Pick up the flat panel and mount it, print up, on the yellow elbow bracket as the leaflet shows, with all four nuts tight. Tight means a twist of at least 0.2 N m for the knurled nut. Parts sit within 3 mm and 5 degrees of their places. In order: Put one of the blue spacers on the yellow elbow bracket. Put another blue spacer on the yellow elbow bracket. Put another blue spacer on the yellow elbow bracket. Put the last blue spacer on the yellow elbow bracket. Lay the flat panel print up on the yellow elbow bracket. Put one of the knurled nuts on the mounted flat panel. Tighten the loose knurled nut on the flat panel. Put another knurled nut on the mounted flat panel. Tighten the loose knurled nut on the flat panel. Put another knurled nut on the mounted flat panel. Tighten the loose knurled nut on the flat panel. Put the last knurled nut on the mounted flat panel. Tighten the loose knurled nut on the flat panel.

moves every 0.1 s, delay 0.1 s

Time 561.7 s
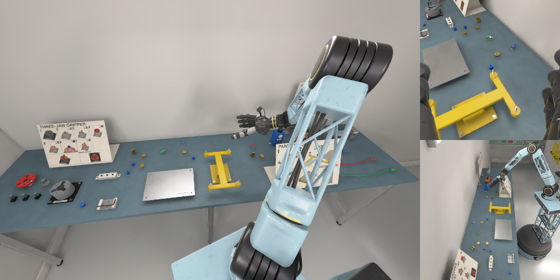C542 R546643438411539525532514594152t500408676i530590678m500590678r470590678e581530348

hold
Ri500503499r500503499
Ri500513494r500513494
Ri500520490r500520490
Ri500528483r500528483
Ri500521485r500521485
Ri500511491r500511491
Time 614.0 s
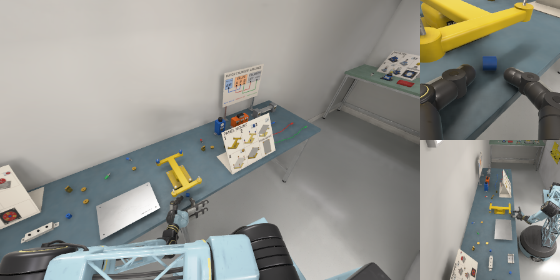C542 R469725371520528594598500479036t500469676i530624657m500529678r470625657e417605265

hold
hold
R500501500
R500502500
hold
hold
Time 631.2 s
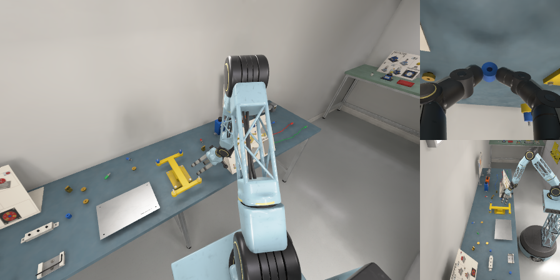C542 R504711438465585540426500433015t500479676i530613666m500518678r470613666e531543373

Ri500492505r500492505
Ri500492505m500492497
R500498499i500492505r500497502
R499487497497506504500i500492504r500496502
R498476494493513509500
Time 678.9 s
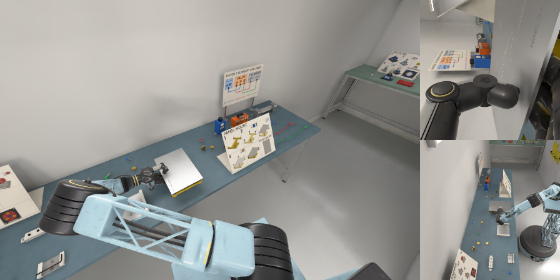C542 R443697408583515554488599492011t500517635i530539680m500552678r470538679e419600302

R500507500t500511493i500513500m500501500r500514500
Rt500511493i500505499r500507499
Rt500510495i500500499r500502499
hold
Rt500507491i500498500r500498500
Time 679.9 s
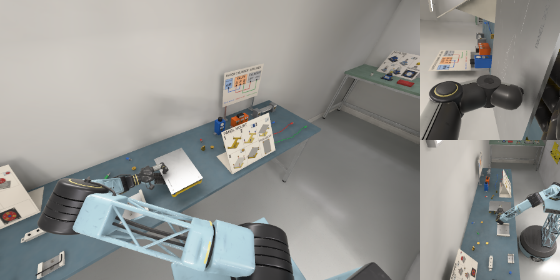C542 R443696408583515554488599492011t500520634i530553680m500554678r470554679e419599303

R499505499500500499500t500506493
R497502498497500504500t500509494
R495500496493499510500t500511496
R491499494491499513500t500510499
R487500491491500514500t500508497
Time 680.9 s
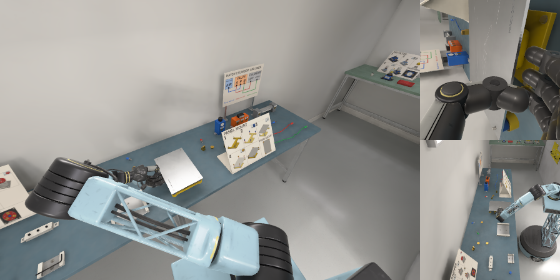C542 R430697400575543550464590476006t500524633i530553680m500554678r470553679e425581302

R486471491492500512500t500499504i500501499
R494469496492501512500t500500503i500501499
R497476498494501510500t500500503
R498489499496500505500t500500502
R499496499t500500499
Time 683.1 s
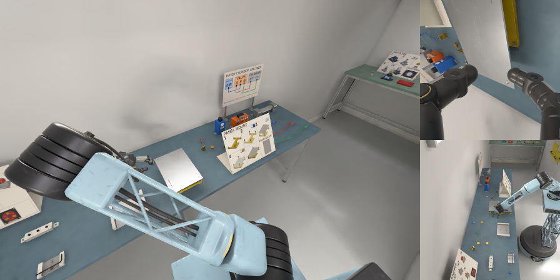C542 R417678399556570544424565492040t500471676i530617664m500534678r470620661e438556302

R484507513513521526500
R484508513511521527500
R484508513510522527500e500499499
R485508513509522526500
R484508512508523526500
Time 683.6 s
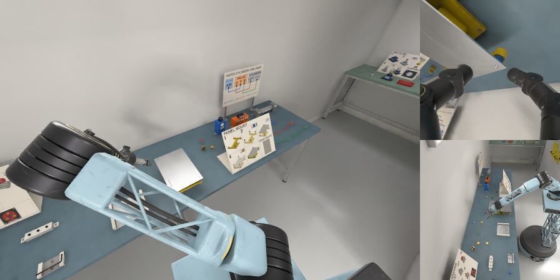C542 R406683406535583543410517540045t500465676i530625657m500533678r470625657e437557302

R484508513507524526500
R485508513506524527500
R484509513504524527500
R484509512503524526500
R484508513501524526500
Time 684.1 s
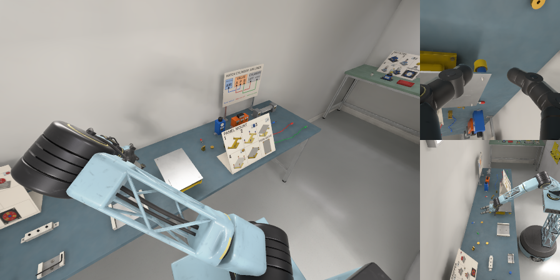C542 R398687412516589543434477572045t500465676i530625657m500533678r470625657e438557305

R484509513500525526500
R484508513499525526500
R484509513498525526500
R483509512496525526500
R484509513494525526500
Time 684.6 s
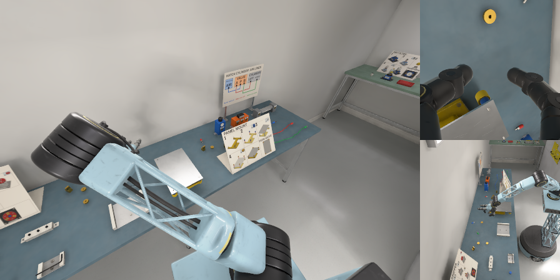C542 R388692420491591540494459591045t500465676i530625657m500533678r470625657e441557315

R484509513493525525500
R484510513492524525500
R483514511491523525500
R485518512490523524500
R487523510491520521500e523510548
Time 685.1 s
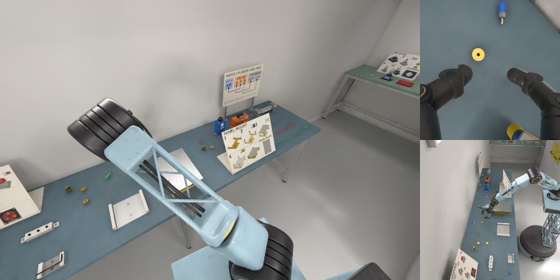C542 R380697426471588538544477587045t500465676i530625657m500533678r470625657e447558329

R490528507493514516500e521515546
R494527503495508510500e519515541
R497515502e515508527
R499504500e509502514
Re505500506
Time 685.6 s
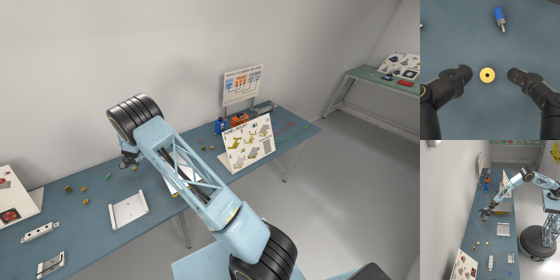C542 R375708429460584536566499575045t500465676i530625657m500533678r470625657e455564347

hold
hold
R500511499t500503500m500497500
R499523498t500503499i500499501m500495499r500499500
R499529499t500509498i500496503m500486496r500497503
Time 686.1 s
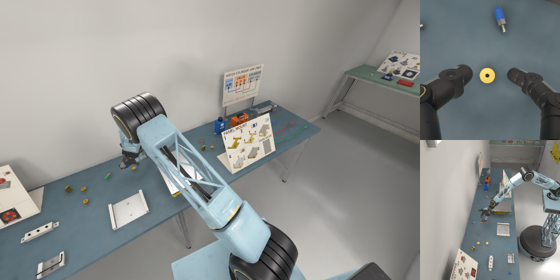C542 R375711429459584536566500575043t500466676i530625657m500532678r470625657e455567351

R500526500t500501500i500500499m500499500r500501499
R500519500t500506499i500498501m500493498r500498502
R500515499t500498501i500503498m500505502r500501499
R500507501
hold
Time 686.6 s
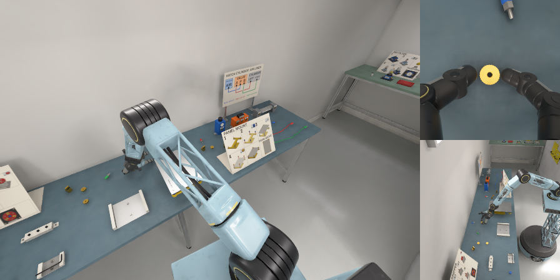C542 R374722429459584536566500575032t500471675i530624657m500526677r470622659e456573356

hold
Rt500498501
Rt500500501m500498500
Rt500504501m500494500
R500500499t500504500m500491500
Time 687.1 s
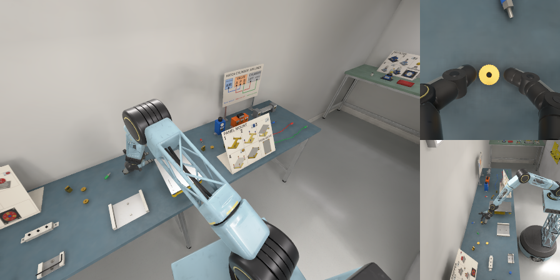C542 R374722429459584536566500575033t500471676i530625657m500527678r470623659e457573357

Rt500505500m500495500
Rt500506500m500495500
hold
Rt500501500m500499500
Rt500502499i500498501m500495498r500499500
Ri500496504r500497502
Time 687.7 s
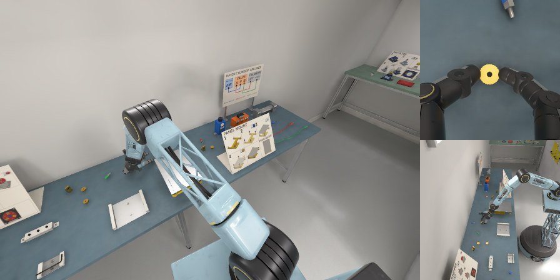C542 R374722429459584536566500575023t500475676i530624657m500521679r470623659e457573357

Rt500504499i500495504m500494498r500496503
R500499500i500497502r500499501
R501491501i500498502
R500481500i500495504r500502498
R500474500
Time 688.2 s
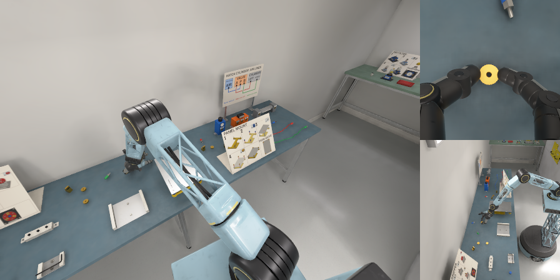C542 R375720429459584536566500575021t500475676i530618663m500520678r470617664e457570354

R500474500i500498502
R501485500
R500494500
Ri500501499r500504497
hold
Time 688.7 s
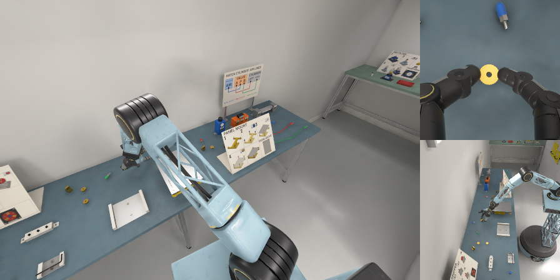C542 R374711429459584536566500575021t500475676i530615665m500520678r470612667e456566350

R502497500
R508486501i500498501
R518474504
R535465507i500497502
R550465509i500497502
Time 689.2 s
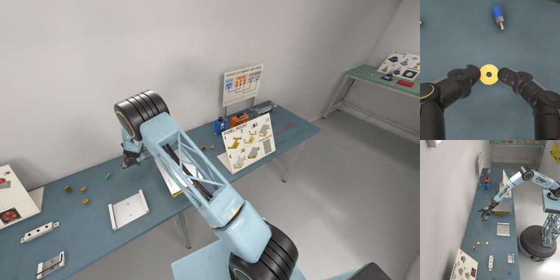C542 R378706430459584536566500575021t500475676i530613666m500520678r470614666e459561350

R560467511
R563471512
R564475511
R565478510e556474509
R562481509e551478506
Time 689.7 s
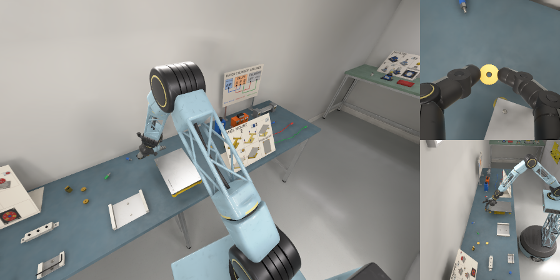C542 R407690435459584537566499575021t500475676i530611668m500520678r470614666e487543357

R561483509
R559486510
R556491509
R553494509
R551500511
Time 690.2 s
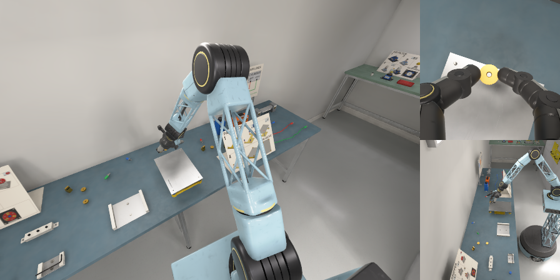C542 R437682439459584537566499575021t500475676i530611668m500520678r470614666e513534360

R548506513
R539513514
R524520514
R510521511
R501513506
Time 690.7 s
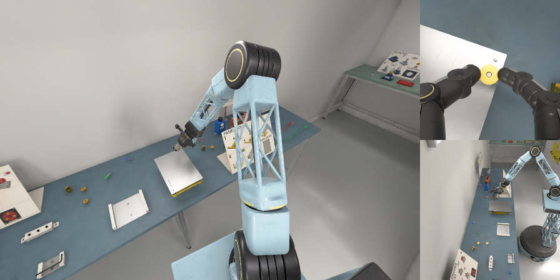C542 R459687446459584536566500575021t500475676i530611668m500520678r470614666e533537367

hold
hold
hold
R492503508
R486506515
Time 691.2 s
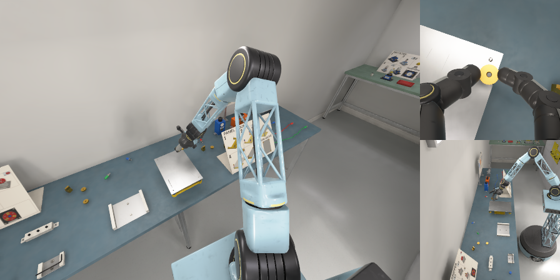C542 R459690447459584536566500575021t500475676i530611668m500520678r470614666e535540370

R486512514
R493515507
R499514502
R500511500500501500500t500504498i500499501m500496499
R499507499500508500500e511509508
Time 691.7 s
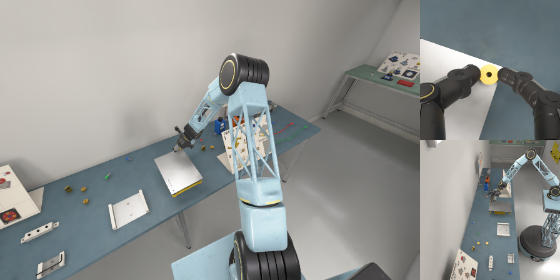C542 R454696452459584536566500575021t500475676i530611668m500520678r470614666e530547375

R499502499500516500500i500499500e514507507
R500500498500523500500m500494499e511507506
R499500498500527500500t500504499i500499500r500502499
R498500498501527500500t500505499i500497502m500493498r500500499
R498499498501524500500t500506499i500495503m500492498r500499501
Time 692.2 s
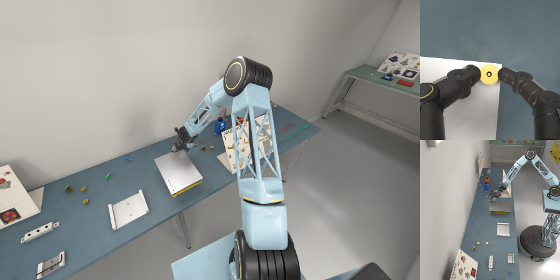C542 R454697452471584546585500553021t500476675i530609668m500520678r470614666e533549378

R499498499500515500500t500507498i500493504m500492497r500495504
R500497500i500492504m500491497r500492505
Rt500506498i500493504m500492497r500496503
Rm500491497r500498501
Ri500496502r500497502
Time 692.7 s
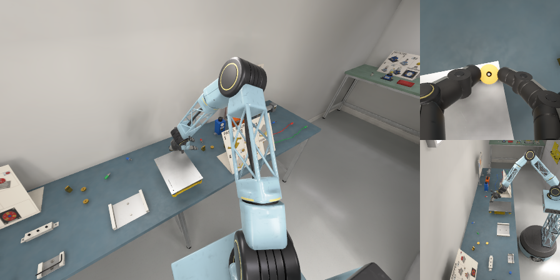C542 R454697452482584551595501532021t500476676i530600673m500520678r470608670e530550378

Rr500498501
R501499500500500499500t500508497m500489496r500497502
R501499500497500498500t500509497i500499501m500487495e497499499
R501499501493500497500t500510497i500499501r500497501e500500501
R501499502491500497500r500499500e506505504
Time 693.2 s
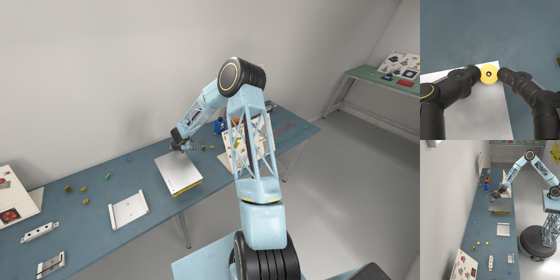C542 R454697452484586549595500532020t500476676i530596676m500519678r470605672e529550378

R501499502489500496500r500499501e516514511
R500499502487500495500i500499500r500496502e526525519
R500500503485500495500r500497501
R500500503484500495500r500501499
R500500502484500495500r500498500
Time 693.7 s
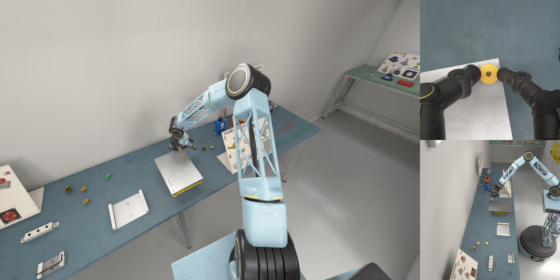C542 R454697452490594532595499532020t500476676i530594676m500519678r470600674e537558384

R500500502484500495500
R500500502484500495500r500496502
R500500503484501494500r500496502
R500501502489510496500
R501501500495523498500t500508497m500489496r500497501
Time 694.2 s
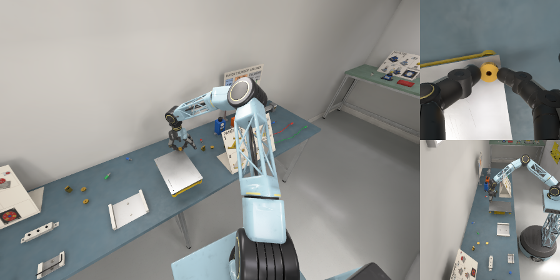C542 R453697453499600502595500531020t500476676i530595676m500519678r470597675e538574393

R501500499499534499500t500509497m500488496
R501501499500540500500
R501501499501542500500
R501500499501542499500
R501501499500543499500
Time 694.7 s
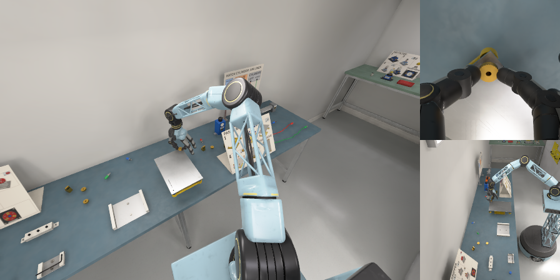C542 R453697453499600500597501475020t500476676i530595676m500519678r470594676e534571391

R501501499500543499500e484488492
R501501499500539499500
R501501499500533499500
R502501499500522500500
hold
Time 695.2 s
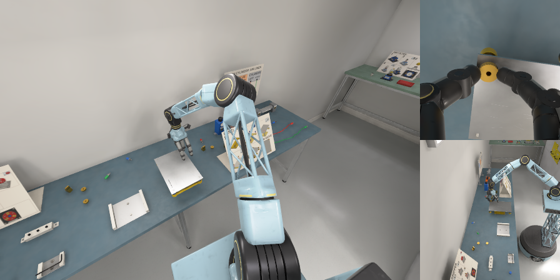C542 R453697453500600500554500416020t500476676i530595676m500519678r470594676e526565388

hold
R502501499500500499500t500509497m500489496
Rt500504499m500495499
Rt500499500m500501500
hold
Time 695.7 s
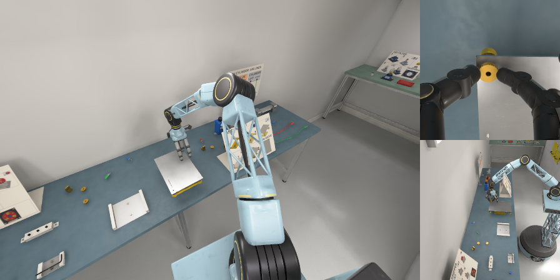C542 R453697453500600500550500414022t500474676i530595676m500520678r470594676e526565387

Rm500501500
Rt500500499m500501500
Rt500499500m500502500
Rt500495500i500506497m500507500r500506497
Rt500492500i500516491m500509500r500516491
Rt500492500i500517491r500517491
Rt500497500i500516490r500516490
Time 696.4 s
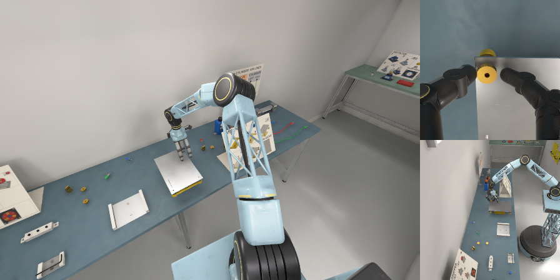C542 R454697453500600500550500414036t500468676i530604671m500527678r470604671e526565387

Rt500501500i500513490r500513491
Rt500503500i500512491r500512491
hold
Ri500504496r500504496
R500491500i500501499
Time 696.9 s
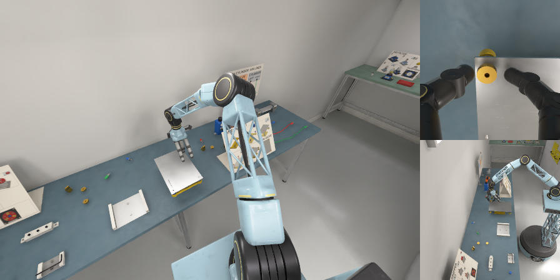C542 R454697453500600500550500414039t500467676i530624658m500529678r470623658e526565387

R500478500i500501499r500502498
R500467500i500503497r500503497
R500462500i500504496r500503497
R500461500r500505496
R500463500r500505496e502482488
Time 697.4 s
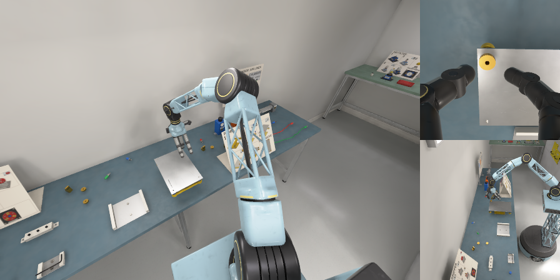C542 R453685453500600500550500414038t500468676i530622660m500529678r470620661e528559384

R500474500
R499488500
hold
hold
hold
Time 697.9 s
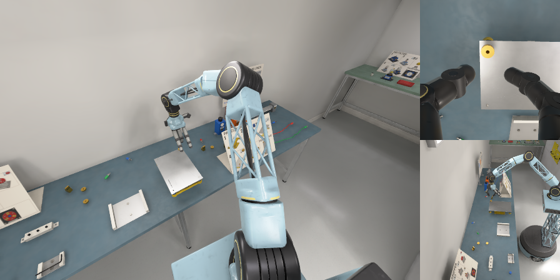C542 R453674453500600500550500414038t500468676i530622660m500529678r470625657e528554381

R500500500
R501501501500499500500
R501501502501498500500
R502502503502497500500
R502503503503496500500
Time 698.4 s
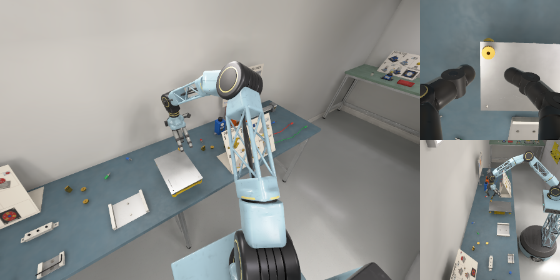C542 R454675454500600501552501415038t500468676i530622660m500529678r470625657e529554381

R503504505504494499500
R504504506504493499500
R503504507505492499500e505500501
R504504508506491499500e506500501
R504505508507489499500e506499500
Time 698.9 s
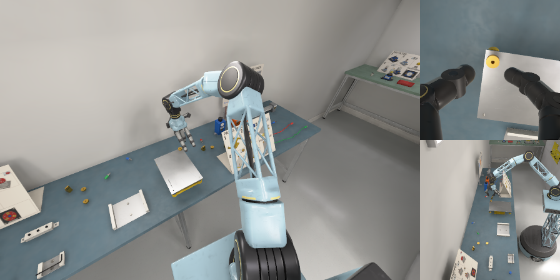C542 R455677457501600509563507423038t500468676i530622660m500529678r470625657e530554381

R504505509507488499500e505499500
R503505510508486499500e505499500
R502505510508485499500e506499500
R501505509508484498500e506500500
R500503509509482498500e506499499
